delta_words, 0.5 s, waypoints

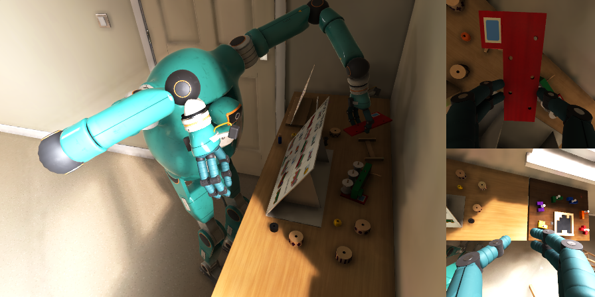R -55 506 499, 26 90 -34, -26 -27 -93, 31, tips 0 -25 145, 12 24 146, -12 24 147. L 445 737 988, 18 98 -9, 25 -13 -96, 50, tips 0 34 145, 12 -33 146, -12 -33 146. Base. Camera 907, -7 62 78, 99 11 0

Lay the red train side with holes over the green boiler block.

R right 0 close 1t500500500i500500500m500500500 L left 16 down 13 near 21 tipaway 5 cw 35 tipright 7 close 15t500478494i500518496m500517496 B500500500
